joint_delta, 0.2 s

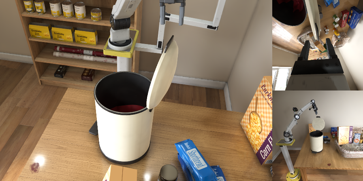R joints -30 34 25 -3 103 40, 583 260 666, 29 11 -95, 18 97 16, 45. Camera 1288 252 1014, -73 -9 -68, -16 99 4

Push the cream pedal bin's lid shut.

R502479563501459501495
